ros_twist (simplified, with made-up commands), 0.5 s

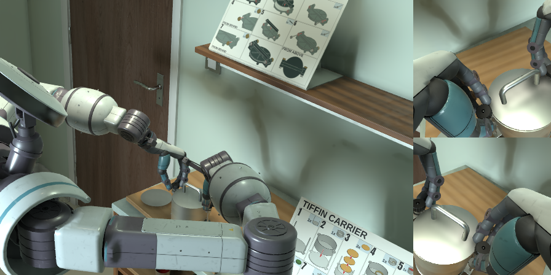R 701 -21 992, -10 23 -97, 92 38 0, 17, tips 19 41 152, 34 77 154, 8 80 154. L 680 133 992, -1 -26 -97, -100 2 1, 21, tips 22 -36 153, 34 -79 155, 8 -76 154. Base. Camera -379 -1217 2075, 58 66 -47, 77 -63 7

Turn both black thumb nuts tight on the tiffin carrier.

right_twist: {linear: {x: 0.000, y: 0.000, z: 0.000}, angular: {x: 0.00, y: 0.00, z: 0.00}}
right_gripper: {position: 0.002}
right_thumb: {thumb_x: 0.000, thumb_y: 0.000, thumb_z: 0.000}
right_index: {index_x: 0.000, index_y: 0.000, index_z: 0.000}
right_middle: {middle_x: 0.000, middle_y: 0.000, middle_z: 0.000}
left_twist: {linear: {x: -0.003, y: -0.001, z: 0.001}, angular: {x: 0.00, y: 0.00, z: 0.79}}
left_gripper: {position: 0.020}
left_thumb: {thumb_x: -0.002, thumb_y: -0.006, thumb_z: 0.002}
left_index: {index_x: 0.000, index_y: -0.004, index_z: 0.000}
left_middle: {middle_x: 0.002, middle_y: 0.002, middle_z: 0.002}
cmd_vel: {linear: {x: 0.000, y: 0.000}, angular: {z: 0.000}}
